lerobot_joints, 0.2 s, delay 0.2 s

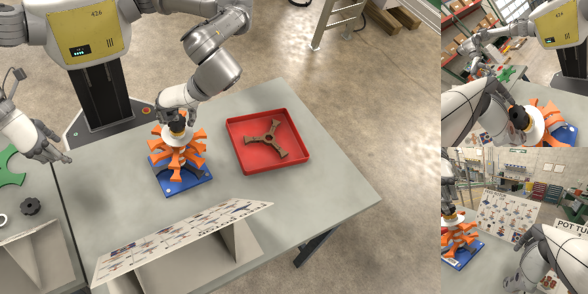R joints 106 85 -92 109 -75 45 -131, 581 -190 226, -4 42 -91, 100 9 0, 39, tips 12 13 134, 16 89 136, 7 47 80, -11 44 71. L joints 98 48 -62 74 135 -94 -62, 637 100 255, 0 0 -100, 50 87 0, 40, tips 12 -11 134, 15 -87 136, 7 -48 71, -11 -45 63. Torso joints 554. Base. Camera 1185 -99 997, -47 30 -83, 46 89 6
{"right_j1.pos": 105.7, "right_j2.pos": 85.5, "right_j3.pos": -92.2, "right_j4.pos": 108.7, "right_j5.pos": -75.2, "right_j6.pos": 45.2, "right_j7.pos": -131.2, "right_grip.pos": 37, "right_thumb_x.pos": 12.4, "right_thumb_y.pos": 12.8, "right_thumb_z.pos": 133.7, "right_index_x.pos": 16.4, "right_index_y.pos": 88.7, "right_index_z.pos": 135.6, "right_middle_x.pos": 7.1, "right_middle_y.pos": 46.9, "right_middle_z.pos": 80.2, "right_ring_x.pos": -10.6, "right_ring_y.pos": 43.6, "right_ring_z.pos": 70.9, "left_j1.pos": 98.1, "left_j2.pos": 48.1, "left_j3.pos": -61.8, "left_j4.pos": 74.0, "left_j5.pos": 135.3, "left_j6.pos": -94.5, "left_j7.pos": -62.4, "left_grip.pos": 38, "left_thumb_x.pos": 12.1, "left_thumb_y.pos": -11.2, "left_thumb_z.pos": 134.1, "left_index_x.pos": 15.4, "left_index_y.pos": -86.5, "left_index_z.pos": 135.7, "left_middle_x.pos": 7.0, "left_middle_y.pos": -47.8, "left_middle_z.pos": 70.6, "left_ring_x.pos": -11.5, "left_ring_y.pos": -44.8, "left_ring_z.pos": 62.9, "t1.pos": 553.9, "forward.pos": 0.0, "left.pos": 0.0, "turn_left.pos": 0.0}

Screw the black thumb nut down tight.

{"right_j1.pos": 105.7, "right_j2.pos": 85.5, "right_j3.pos": -92.2, "right_j4.pos": 108.7, "right_j5.pos": -75.3, "right_j6.pos": 45.2, "right_j7.pos": -131.2, "right_grip.pos": 37, "right_thumb_x.pos": 12.1, "right_thumb_y.pos": 12.9, "right_thumb_z.pos": 133.7, "right_index_x.pos": 16.4, "right_index_y.pos": 88.9, "right_index_z.pos": 135.6, "right_middle_x.pos": 7.1, "right_middle_y.pos": 46.9, "right_middle_z.pos": 80.3, "right_ring_x.pos": -10.6, "right_ring_y.pos": 43.6, "right_ring_z.pos": 71.0, "left_j1.pos": 97.9, "left_j2.pos": 49.0, "left_j3.pos": -61.8, "left_j4.pos": 74.9, "left_j5.pos": 135.4, "left_j6.pos": -94.0, "left_j7.pos": -61.6, "left_grip.pos": 40, "left_thumb_x.pos": 11.8, "left_thumb_y.pos": -11.3, "left_thumb_z.pos": 134.1, "left_index_x.pos": 15.9, "left_index_y.pos": -90.5, "left_index_z.pos": 135.6, "left_middle_x.pos": 7.0, "left_middle_y.pos": -47.2, "left_middle_z.pos": 78.8, "left_ring_x.pos": -11.3, "left_ring_y.pos": -43.7, "left_ring_z.pos": 70.2, "t1.pos": 553.9, "forward.pos": -0.1, "left.pos": 0.1, "turn_left.pos": 0.0}
